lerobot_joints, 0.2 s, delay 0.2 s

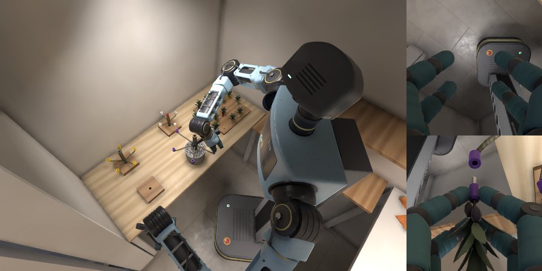R joints 50 50 -83 119 73 -99 133, 269 -199 252, -38 -18 -91, 44 -90 0, 5, tips 19 -11 131, 19 11 131, -19 6 128, -19 -7 128. L joints 31 49 -41 110 56 -99 132, 431 244 294, 0 0 -100, 0 -100 0, 39, tips 19 27 131, 19 -28 131, -19 -28 131, -19 28 131. Torso joints 870. Base. Camera 289 386 1201, 5 -55 -83, -99 -10 1
{"right_j1.pos": 50.2, "right_j2.pos": 50.3, "right_j3.pos": -83.1, "right_j4.pos": 118.5, "right_j5.pos": 73.2, "right_j6.pos": -99.4, "right_j7.pos": 133.1, "right_grip.pos": 5, "right_thumb_x.pos": 18.7, "right_thumb_y.pos": -10.6, "right_thumb_z.pos": 130.7, "right_index_x.pos": 18.6, "right_index_y.pos": 11.0, "right_index_z.pos": 130.6, "right_middle_x.pos": -18.6, "right_middle_y.pos": 5.8, "right_middle_z.pos": 128.4, "right_ring_x.pos": -18.6, "right_ring_y.pos": -6.7, "right_ring_z.pos": 128.3, "left_j1.pos": 30.8, "left_j2.pos": 48.7, "left_j3.pos": -40.9, "left_j4.pos": 109.9, "left_j5.pos": 56.5, "left_j6.pos": -99.1, "left_j7.pos": 132.1, "left_grip.pos": 35, "left_thumb_x.pos": 18.6, "left_thumb_y.pos": 27.5, "left_thumb_z.pos": 131.2, "left_index_x.pos": 18.6, "left_index_y.pos": -27.5, "left_index_z.pos": 130.9, "left_middle_x.pos": -18.6, "left_middle_y.pos": -27.5, "left_middle_z.pos": 130.9, "left_ring_x.pos": -18.6, "left_ring_y.pos": 27.6, "left_ring_z.pos": 131.2, "t1.pos": 870.5, "forward.pos": 0.0, "left.pos": 0.0, "turn_left.pos": 0.0}

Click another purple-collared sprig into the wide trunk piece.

{"right_j1.pos": 50.1, "right_j2.pos": 50.6, "right_j3.pos": -83.1, "right_j4.pos": 118.6, "right_j5.pos": 73.1, "right_j6.pos": -99.2, "right_j7.pos": 132.9, "right_grip.pos": 0, "right_thumb_x.pos": 18.7, "right_thumb_y.pos": -2.9, "right_thumb_z.pos": 127.4, "right_index_x.pos": 18.6, "right_index_y.pos": -1.1, "right_index_z.pos": 125.6, "right_middle_x.pos": -18.6, "right_middle_y.pos": 1.0, "right_middle_z.pos": 125.9, "right_ring_x.pos": -18.6, "right_ring_y.pos": -2.0, "right_ring_z.pos": 126.0, "left_j1.pos": 30.8, "left_j2.pos": 48.7, "left_j3.pos": -40.9, "left_j4.pos": 109.9, "left_j5.pos": 56.5, "left_j6.pos": -99.1, "left_j7.pos": 132.1, "left_grip.pos": 35, "left_thumb_x.pos": 18.6, "left_thumb_y.pos": 27.9, "left_thumb_z.pos": 131.3, "left_index_x.pos": 18.6, "left_index_y.pos": -27.7, "left_index_z.pos": 131.7, "left_middle_x.pos": -18.6, "left_middle_y.pos": -27.7, "left_middle_z.pos": 131.7, "left_ring_x.pos": -18.6, "left_ring_y.pos": 27.6, "left_ring_z.pos": 131.5, "t1.pos": 870.5, "forward.pos": 0.0, "left.pos": 0.0, "turn_left.pos": 0.0}
